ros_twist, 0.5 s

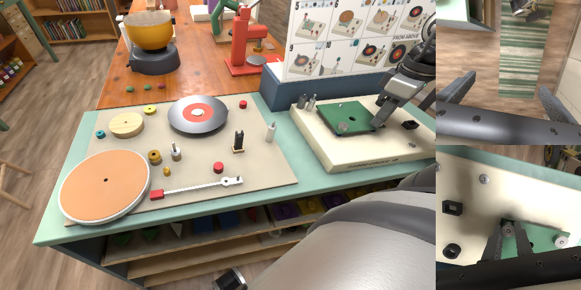R 214 -581 75, 0 0 -100, -9 100 0, 21. L 290 350 211, 0 0 -100, -87 50 0, 110. Base. Head -32 48. Camera 107 -42 397, 57 -35 -74, -53 -85 0

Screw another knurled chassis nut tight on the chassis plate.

right_twist: {linear: {x: 0.000, y: 0.000, z: -0.001}, angular: {x: 0.00, y: 0.00, z: 1.02}}
right_gripper: {position: 0.036}
left_twist: {linear: {x: 0.000, y: 0.000, z: 0.000}, angular: {x: 0.00, y: 0.00, z: 0.00}}
left_gripper: {position: 0.110}
cmd_vel: {linear: {x: 0.000, y: 0.000}, angular: {z: 0.000}}
head: {pan: 0.00, tilt: 0.00}
